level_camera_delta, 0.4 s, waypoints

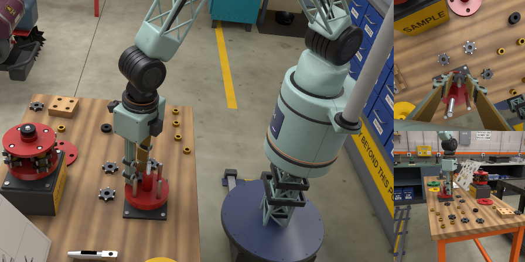R -57 851 837, 0 100 0, 47 0 88, 42. Camera 924, 8 63 77, 99 -13 0

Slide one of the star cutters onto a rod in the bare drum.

R500501500500500500515
